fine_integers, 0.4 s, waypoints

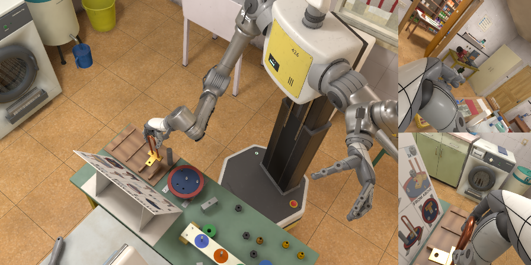R 617 -126 1001, 24 10 -97, 41 -91 0, 22, tips 14 23 134, 17 74 135, 7 49 68, -11 46 60. L 398 521 1517, 97 9 -22, 10 -99 5, 104, tips 9 10 133, 25 -112 135, 6 -113 135, -11 -113 131. Base. Camera 890 697 2363, -29 -47 -83, -87 48 3
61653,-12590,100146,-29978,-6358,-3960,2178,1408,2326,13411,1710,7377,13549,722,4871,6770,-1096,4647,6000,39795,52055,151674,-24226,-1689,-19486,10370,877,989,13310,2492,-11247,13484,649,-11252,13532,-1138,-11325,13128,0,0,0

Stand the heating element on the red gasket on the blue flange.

61317,-12823,103954,-27272,-12600,-3747,674,1557,4419,12905,1954,5307,12943,725,4847,6785,-1093,4593,6024,39754,52038,151687,-24209,-1681,-19495,10370,878,986,13311,2492,-11249,13484,649,-11251,13532,-1138,-11325,13128,-1,12,2
